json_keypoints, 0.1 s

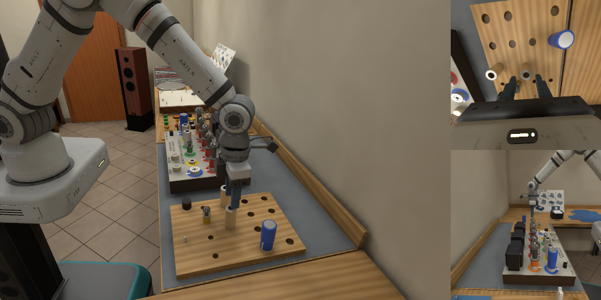R 611 -104 121, 0 0 -100, 26 -97 0, 40. Base. Camera 589 -606 532, 0 88 -48, 100 2 3
{"arm": {"points": [611.0, -104.1, 241.1, 602.9, -74.7, 121.2, 618.5, -132.9, 121.0]}, "base": [0.0, 0.0, 0.000]}

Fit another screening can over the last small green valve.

{"arm": {"points": [610.7, -103.5, 238.1, 602.8, -74.4, 118.1, 618.4, -132.5, 118.0]}}
